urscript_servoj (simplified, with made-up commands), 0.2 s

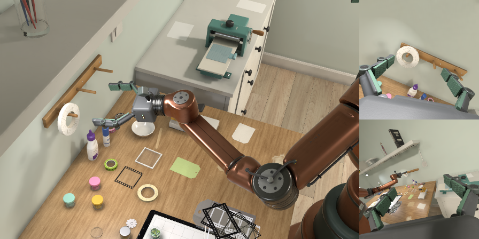R joints 12 26 9 118 -82 70 -38, 466 -115 483, 34 94 -7, 93 -35 -13, 138. L joints -17 56 14 94 -15 -42 -95, 459 864 338, 61 76 -24, 79 -60 10, 138. Torso joints 505. Camera -513 1108 1260, 63 -34 -70, -42 -91 6
right: servoj([0.2136, 0.4537, 0.1635, 2.0579, -1.4245, 1.2295, -0.6596])
right: rq_move(0)
left: servoj([-0.2933, 0.9696, 0.2419, 1.6384, -0.2641, -0.7414, -1.6507])
left: rq_move(0)
set_torso([0.505])

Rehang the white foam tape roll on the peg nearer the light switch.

right: servoj([0.2134, 0.4547, 0.1643, 2.0576, -1.4241, 1.2301, -0.6594])
left: servoj([-0.4934, 1.2938, 0.2586, 1.6348, 0.3090, -0.6845, -1.8271])
